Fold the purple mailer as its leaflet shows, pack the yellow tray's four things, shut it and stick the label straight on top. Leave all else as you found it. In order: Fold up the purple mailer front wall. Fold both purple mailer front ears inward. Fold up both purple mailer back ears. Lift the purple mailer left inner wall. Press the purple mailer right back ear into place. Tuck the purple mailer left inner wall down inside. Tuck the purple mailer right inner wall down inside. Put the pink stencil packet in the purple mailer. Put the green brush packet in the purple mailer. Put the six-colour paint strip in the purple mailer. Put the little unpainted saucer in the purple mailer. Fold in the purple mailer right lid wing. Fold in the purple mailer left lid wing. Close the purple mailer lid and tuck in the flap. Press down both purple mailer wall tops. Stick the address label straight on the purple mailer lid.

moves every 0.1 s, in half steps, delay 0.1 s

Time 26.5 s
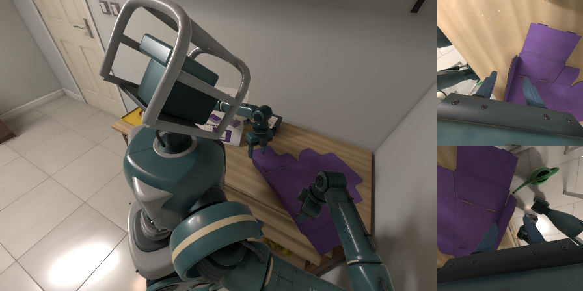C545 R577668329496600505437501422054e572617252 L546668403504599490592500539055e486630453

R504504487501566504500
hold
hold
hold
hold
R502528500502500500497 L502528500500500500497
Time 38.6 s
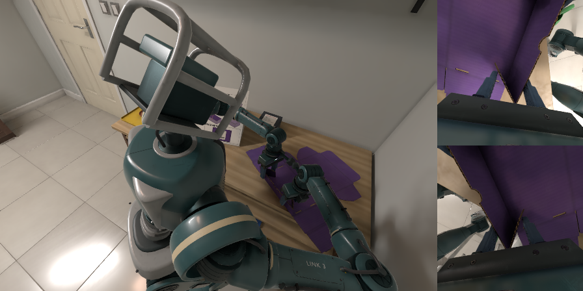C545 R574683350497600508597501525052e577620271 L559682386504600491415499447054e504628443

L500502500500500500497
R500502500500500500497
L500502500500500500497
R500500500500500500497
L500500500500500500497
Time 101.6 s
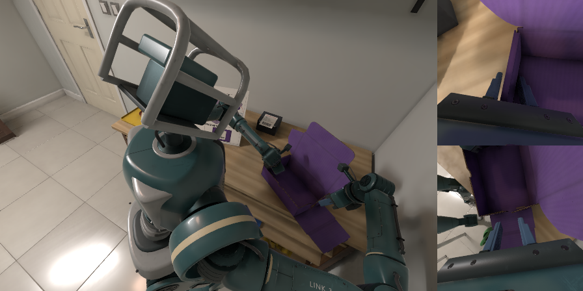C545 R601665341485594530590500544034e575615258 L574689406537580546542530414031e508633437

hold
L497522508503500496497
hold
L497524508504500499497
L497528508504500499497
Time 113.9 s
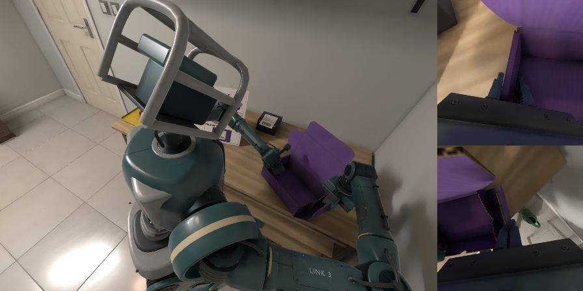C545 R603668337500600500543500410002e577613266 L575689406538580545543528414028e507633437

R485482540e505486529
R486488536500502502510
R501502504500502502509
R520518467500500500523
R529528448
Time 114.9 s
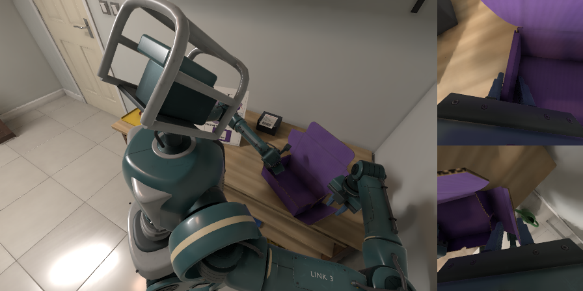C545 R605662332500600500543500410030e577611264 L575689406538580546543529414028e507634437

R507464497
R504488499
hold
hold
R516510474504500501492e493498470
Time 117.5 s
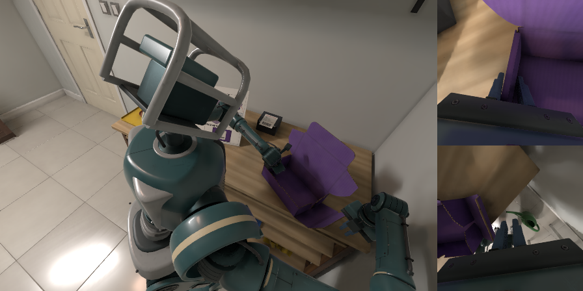C545 R613673317498600509542509410012e572615250 L575689405538581544543527414027e507633437

L500502502502500500497
R499502504500500500504 L500502502502500500522
R491502519502500500500
R482502536508500503518 L500504502504500499500
R479494545519500509500 L500520500501500494500
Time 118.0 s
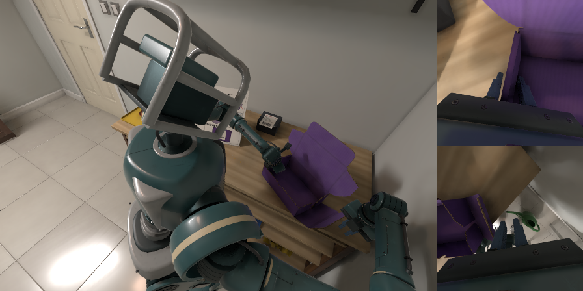C545 R612674318498600509542509410016e572615251 L575689405538582544543526413035e507633438

R479486545530498513522 L498538500497500491500
R483488542538498514500 L496542499491498491500
R483496544540498517522 L494542497489498492500
R485504542540498517500 L497540495487500492500
R485510542540498517522 L497538495487500490500
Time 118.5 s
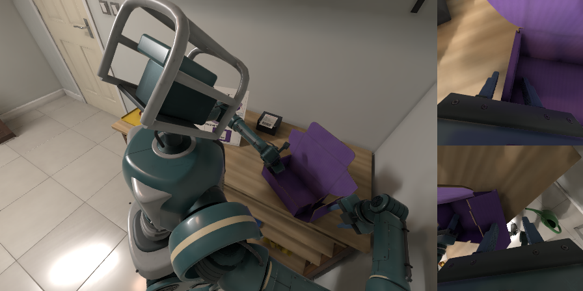C545 R607671329488593535540537416056e571619249 L576689405542582539544519412048e504635439

R485520542540498517500 L499536496488500486500
R485524544538498516500 L498536498488500486500
R487520542525500510496 L496538499494500489500
R489510541 L495538503
R492506539500500500496e509500520
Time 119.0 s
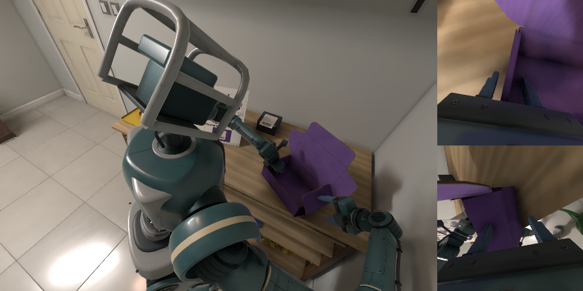C545 R602675340476574562535567434074e568629249 L576689403546584528544505411048e501636442

R492506539e509498520
R492506539500500498496e509500520
R492506537498500498500
R494510527485502492496
R497512518472504483500
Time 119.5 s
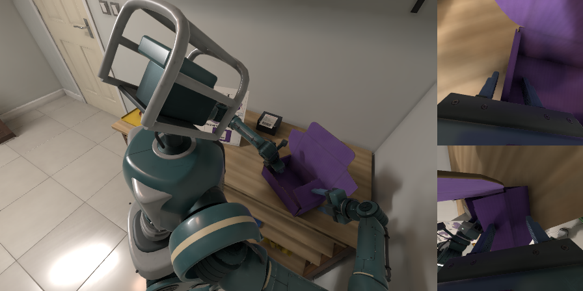C545 R599676350476574563535567435066e570629254 L576689403546584528544505411048e501636442

R498514512465504478496
R498514510465504478500
R499514506465504476496
R499514506463504476500
R501514506464506474500
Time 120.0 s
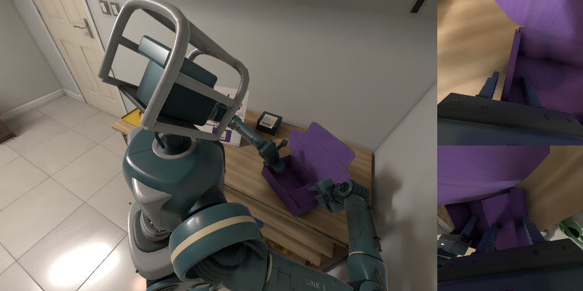C545 R599678353491590543542543420054e574623261 L576689403546584528544505411048e501636442

R503514505464508470496
R504520501473508469500
R505526497485506469496
R503532494495504471500
R503534494501504472496
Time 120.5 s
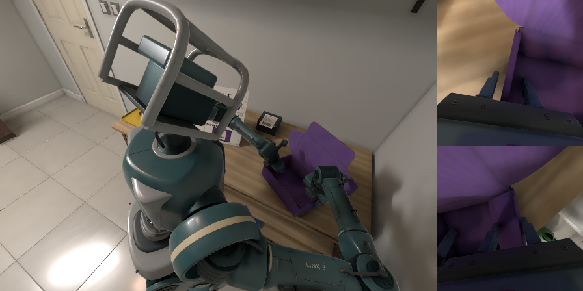C545 R599682353521597516543505410046e577619271 L576689403546584528544505411048e501636442

R506534491502504474500e496512489
R506532489500502474500e497510493
R508520487494500477500
R510510487485498479500
R512504486479498478500
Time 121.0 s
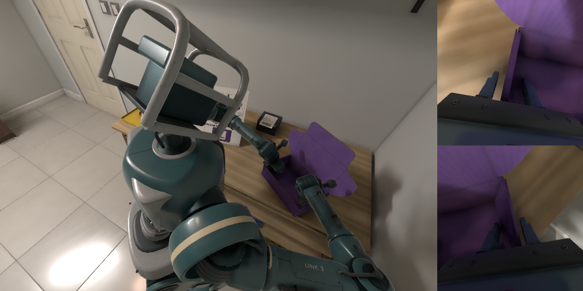C545 R599688351542589516541497409042e576622269 L576689403546584528544505411048e501636442

R515502484477498478507
R515500484477498478500
R515500484477498480500
R514504488484500487500
R511508492491502494496
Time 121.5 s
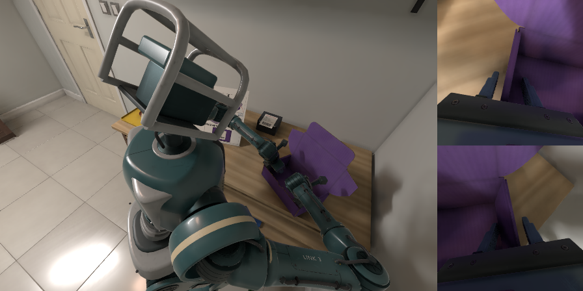C545 R601688348558581504541475412050e577622275 L576689403546584528544505411048e501636442

R511508494
R509506493496502499496
hold
R509504495498502500496
hold
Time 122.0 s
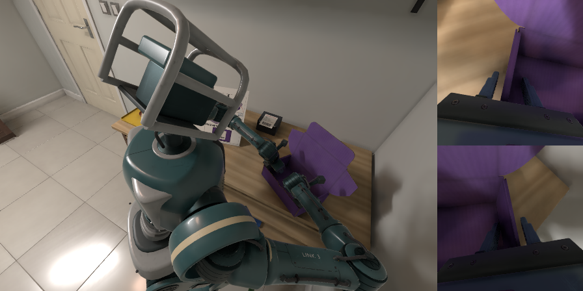C545 R601688347561579501540469414044e577622276 L576689403546584528544505411048e501636442

R509504493498502498496
hold
R509504493496500499496
hold
R511504494498502498496
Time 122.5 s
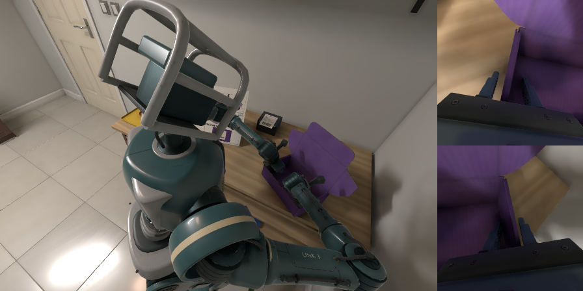C545 R601688348561579501541469414036e577622276 L576689403546584528544505410048e501636442

hold
R511502494498502498496
hold
R509502493498502500496
hold
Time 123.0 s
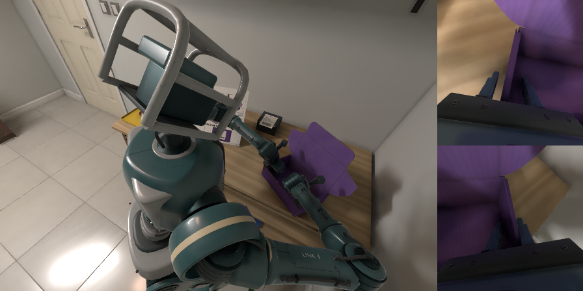C545 R601688348561579501541470414030e577622276 L576689403546584528544505410048e501636442

R509504493496502497496
hold
R509504493496500497496
R509504495496500497505
R509504495496502497500
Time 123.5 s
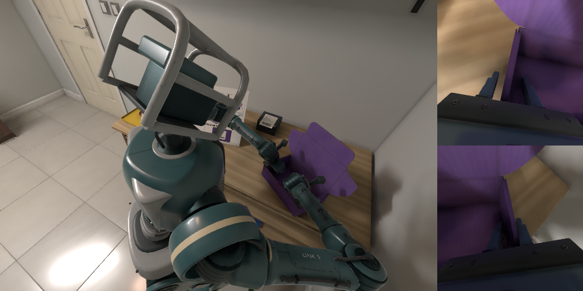C545 R601688347561579501540470414027e577622276 L576689403546584528544505410048e501636442

R509504495496502497505
hold
hold
hold
R509504493494502497490
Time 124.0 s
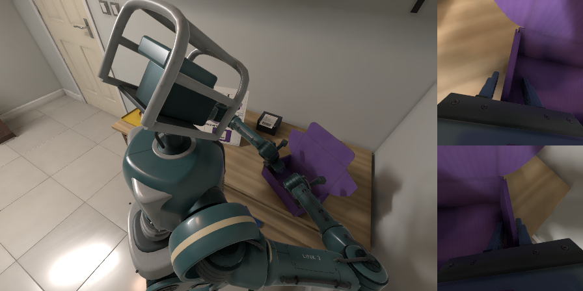C545 R601688347561579502541471414025e577622275 L576689403546584528544505410048e501636442

R512502490494502497510
R512504486492504497510
R512504488
R509508491495502495500
R509514491
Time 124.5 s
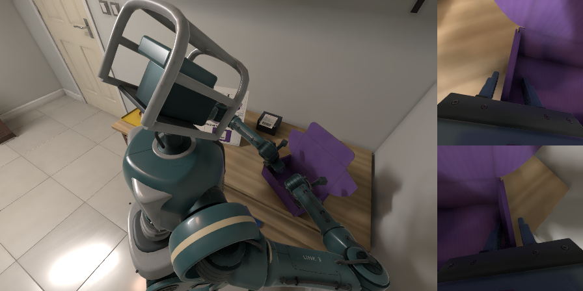C545 R602688347560580502541471414034e577622274 L576689403546584528544505410048e501636442

R510520489e499502506
R510524487494502497500
R510530487
R510534485495504495500
R510538485
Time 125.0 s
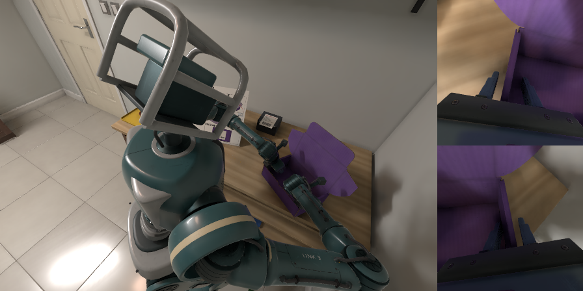C545 R602688347562578502541469414035e577622275 L576689403546584528544505411048e501636441

R511540484
R511544484495504495500
R511548482495504493500
hold
R511548482
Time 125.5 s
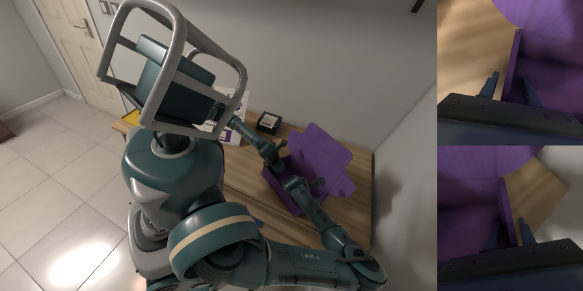C545 R602689347563578501540469414035e576623275 L576689403546584528544505411048e501636441

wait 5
R508534487497502495509 L497526504501500496503
R505520493498502498516 L498510502500500498504
R505504497 L502492502e499490506
R504484503501500496508 L504470501503500494500
R501462504 L504448501
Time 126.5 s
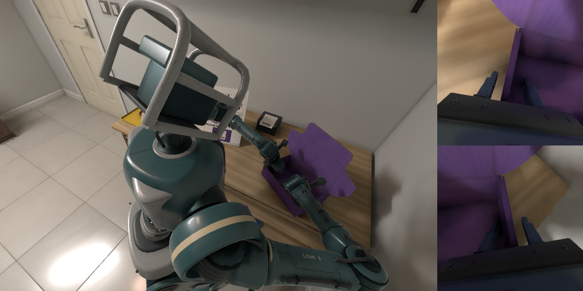C545 R602689346561579500540469414051e576623275 L576689403544585527545506411052e501635442

R499440504e507464497 L500432502
R501422496 L491418507
R498410488500500500500 L482408509498500502500
R482408471501502508500 L457414513494500509500
R463414453501504518500 L429426515491502519500e470456534
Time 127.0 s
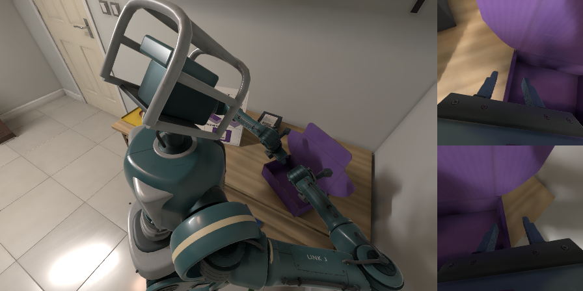C545 R602675346562578501540469414052e578614272 L575673403546584528544505411052e501627445

R445426438501506529500 L409438514486502524500e460458536
R430438430502506537500 L401444512483502528500
R423446427501508541500 L397448512483502530500
R419446426501508543500 L395448513485502530500
R419444426501508543500e473468431 L395448513485502532500e447450530
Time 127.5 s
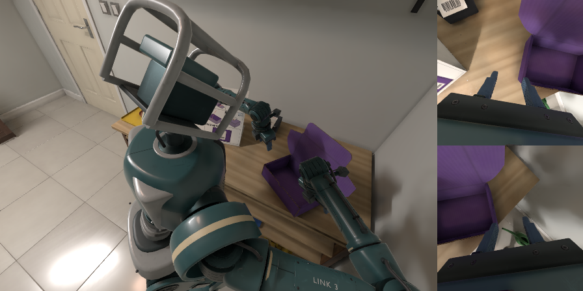C545 R587654330540592500542482411052e575605255 L552653407528595516542503409052e490617454

R419442426501508543500 L395446513485502532500e438444531
R419440426501508543500 L395444513483502530500e433440524
R424446431500508540500 L401448510483502528500e436458520
R450466457499506528500 L436468506489502520500e462478510
R480488485 L475490502
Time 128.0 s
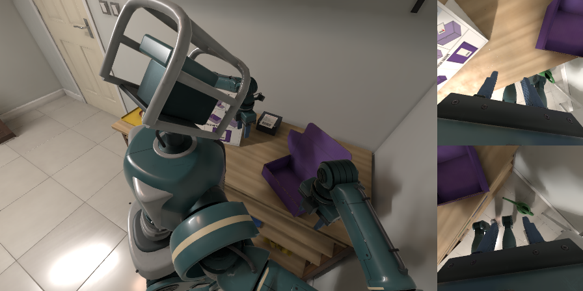C545 R567638311505600500539498408052e566599238 L525638410504600502539500408052e474605461

hold
hold
hold
hold
R500500498 L500500500
hold
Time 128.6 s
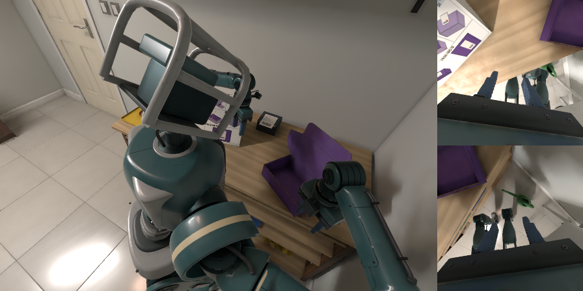C545 R564637309500600500538500408052e565598236 L522637410500600500539500408052e472604462

hold
L500500500
hold
hold
L500500500500500500523
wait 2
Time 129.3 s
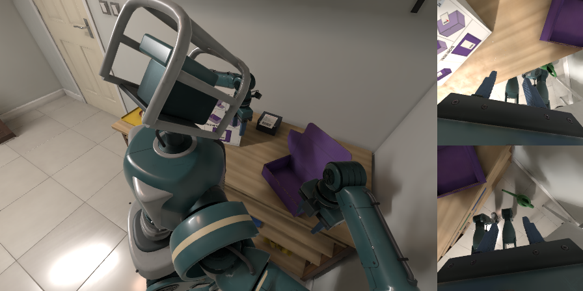C545 R564637309500600500538500408052e565598236 L522637410500600500539500408061e472604462

hold
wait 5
B499501500
B497503500
B495505499
R498500500 B494506499
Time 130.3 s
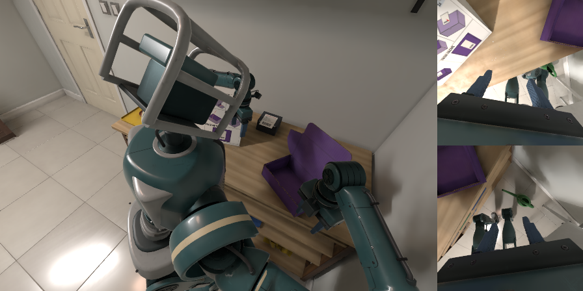C545 R564637309500600500538500408052e564598236 L521637411500600500539500408075e472604462

B493507499
B493507499
B493507499
B494506500
B495505500
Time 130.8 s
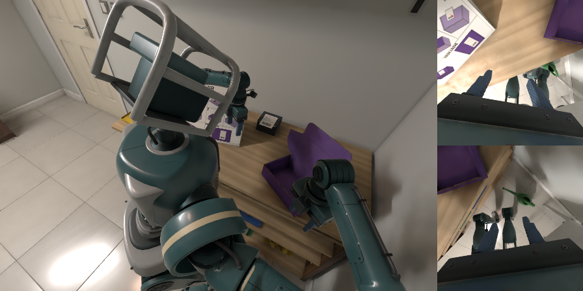C545 R559637310500600500538500407052e559598237 L517637412500600500538500408075e468604464

B496504500
hold
hold
hold
hold
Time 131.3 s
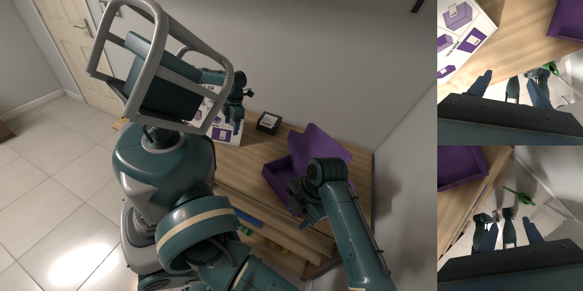C545 R557637312500600500538500407052e557598238 L514637413500600500538500408075e465604465

B499501499
hold
B498502500
hold
B498502500
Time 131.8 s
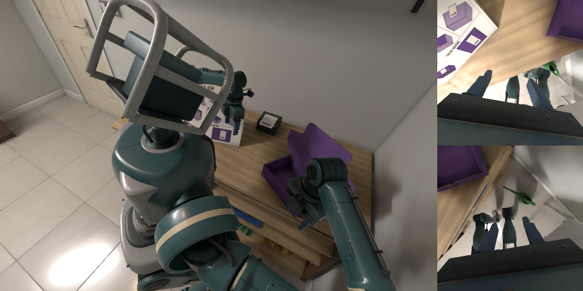C545 R556637312500600500538500407052e556598238 L514637413500600500538500408075e465604465

B498502499
B497503499
B497503500
B497503500
B498503500
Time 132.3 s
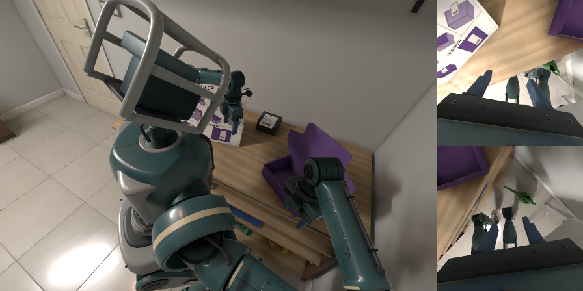C545 R554637312500600500538500407052e555598239 L513637414500600500538500408075e464604466

B497503500
B497503500
B496503499
B497503499
B496504500
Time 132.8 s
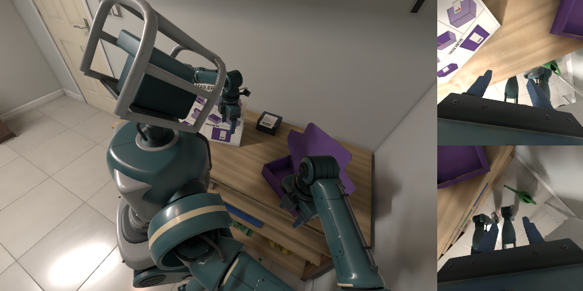C545 R552637313500600500538500407052e552598240 L511637415500600500538500408075e462604466

B496504500
B496504500
B496504499
B496504499
B496504499
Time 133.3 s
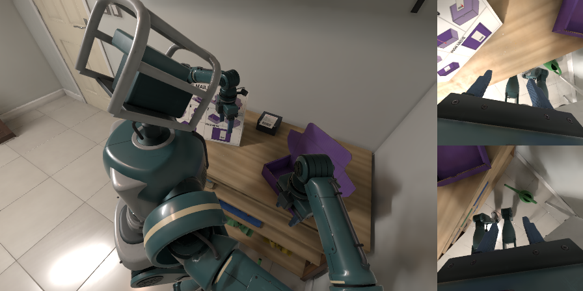C545 R550637314500600500538500407052e550598241 L508637416500600500538500407075e459604468

B496504500
B496504500
B496504500
B496504500
B496504499
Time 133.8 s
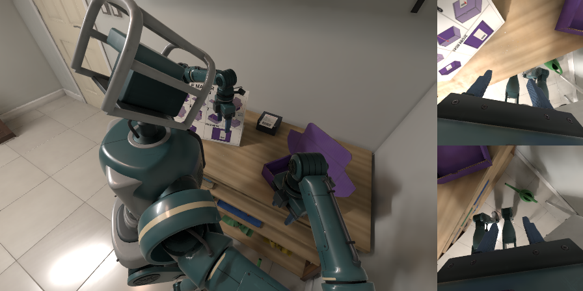C545 R547637315500600500537500407052e547598242 L505637417500600500538500407075e457604469

B497504499
B497504499
B496503500
B496503500
B497503500
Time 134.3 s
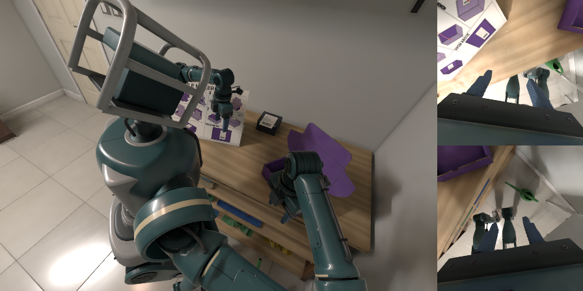C545 R545637316500600500537500407052e544598243 L504637418500600500538500407075e455604470

B497503500
B497503500
B497503499
B498503499
B498502500
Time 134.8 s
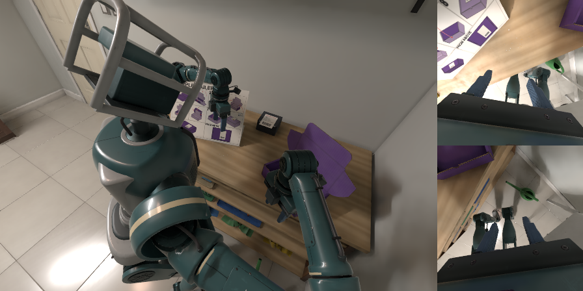C545 R542637317500600500537500407052e542598243 L501637419500600500537500407075e452604471

B498502500
B498502500
B498502500
hold
B499501500
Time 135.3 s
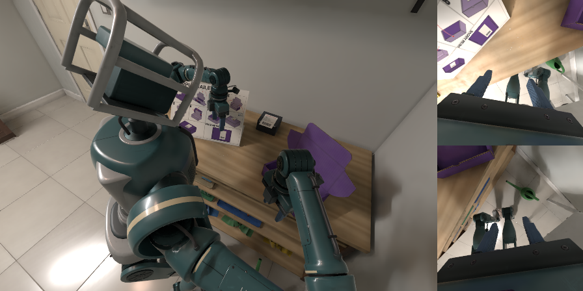C545 R541637317500600500537500407052e541598244 L500637419500600500537500407075e451604471

hold
hold
hold
B499501500
hold
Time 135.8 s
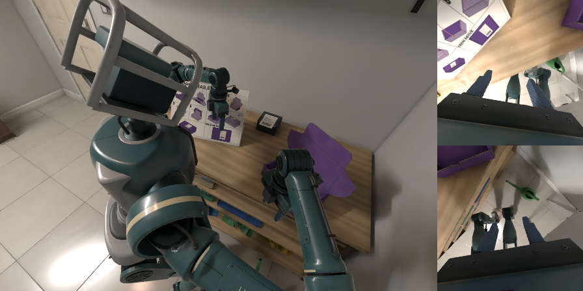C545 R541637317500600500537500407052e540598244 L499637419500600500537500407075e451604471

B498502499
B497503499
B496504500
B495504500
B495505499
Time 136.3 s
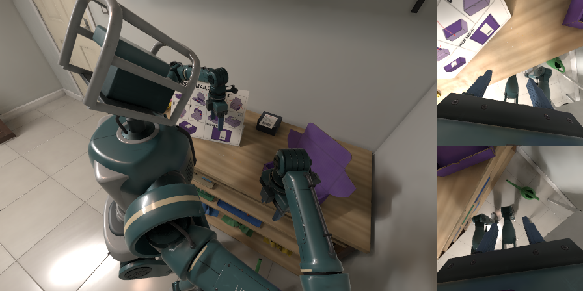C545 R539637318500600500537500407052e538598245 L498637420500600500537500407075e449604472

B494506499
B494507499
B493507500
B493507499
B492507499
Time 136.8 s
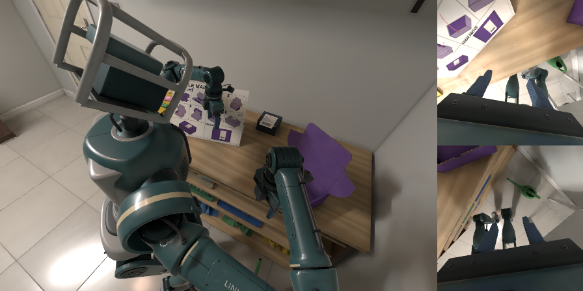C545 R535637319500600500537500407052e534598246 L494637422500600500537500407075e446604474

B492508499
B492508499
B493508499
B493507499
B493507500
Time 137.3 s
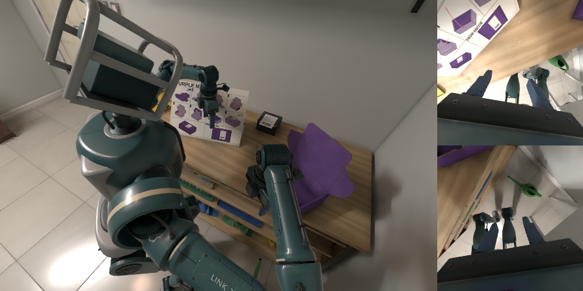C545 R529637321500600500536500407052e529598248 L489637424500600500537500407075e441604476

B493507500
B494506499
B495505499
B495505499
B496504500
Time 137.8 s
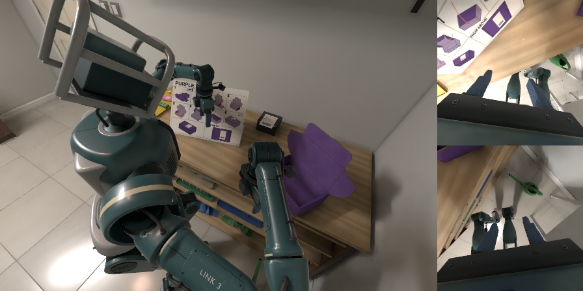C545 R525637323500600500536500407052e524598250 L485637425500600500537500407075e437604478

B497503500
B498502500
B498502500
B498502500
B495505499
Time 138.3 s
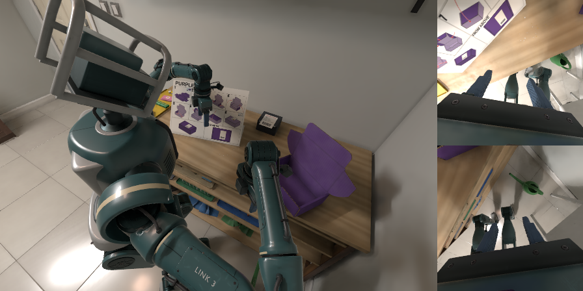C545 R523637324500600500536500407052e522598251 L483637426500600500536500407075e435604479

B489511498
B482518498
B475525498
B470530497
B467533496
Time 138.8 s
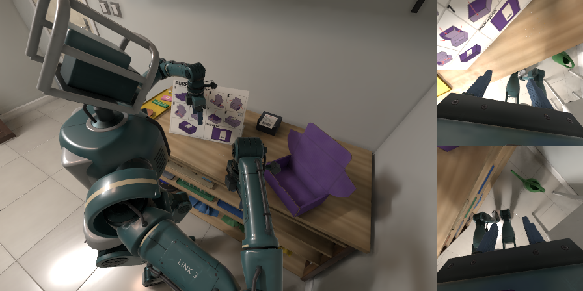C545 R514637327499600500536500407052e513598254 L475637430500600500536500407075e427604483

B466535496
B466535496
B467533496
B471530497
B475525498
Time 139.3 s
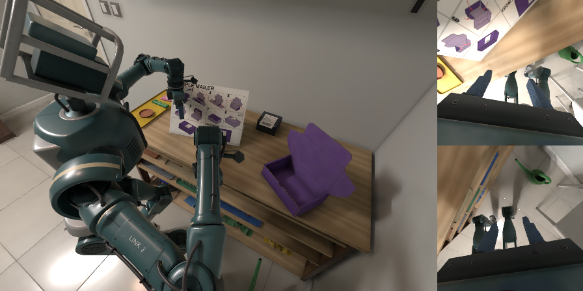C545 R491637336500600500534500406052e488598263 L453637440500600500535500406075e406604493

B481519498
B488512498
hold
hold
hold
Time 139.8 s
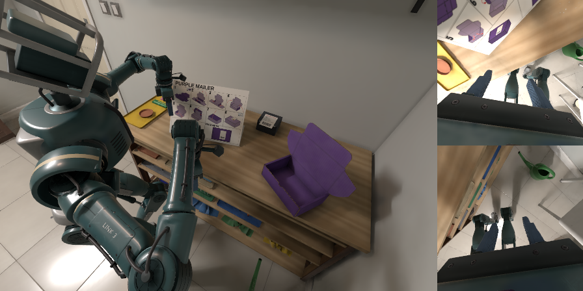C545 R479636341500600500534500406052e476598268 L442637444500600500534500406075e396604498

hold
hold
hold
hold
L518482541500492498500
